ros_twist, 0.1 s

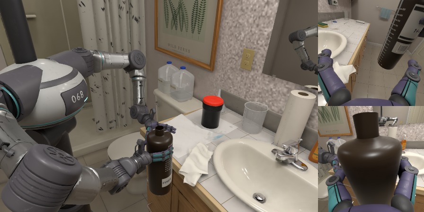R 347 31 256, 47 88 0, 88 -47 0, 70, tips 0 -40 96, 8 41 97, -8 41 97. L 327 168 193, 74 -67 -12, -66 -75 11, 83, tips 0 64 86, 8 -63 88, -8 -64 87. Camera 456 -468 654, -19 87 -46, 97 22 1

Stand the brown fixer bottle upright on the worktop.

right_twist: {linear: {x: 0.000, y: 0.000, z: 0.000}, angular: {x: 0.00, y: 0.00, z: 0.00}}
right_gripper: {position: 0.056}
right_thumb: {thumb_x: 0.000, thumb_y: 0.000, thumb_z: 0.000}
right_index: {index_x: 0.000, index_y: 0.000, index_z: 0.000}
right_middle: {middle_x: 0.000, middle_y: 0.000, middle_z: 0.000}
left_twist: {linear: {x: -0.091, y: -0.128, z: 0.052}, angular: {x: -0.08, y: -0.43, z: -0.74}}
left_gripper: {position: 0.083}
left_thumb: {thumb_x: 0.000, thumb_y: 0.000, thumb_z: 0.000}
left_index: {index_x: 0.000, index_y: 0.000, index_z: 0.000}
left_middle: {middle_x: 0.000, middle_y: 0.000, middle_z: 0.000}
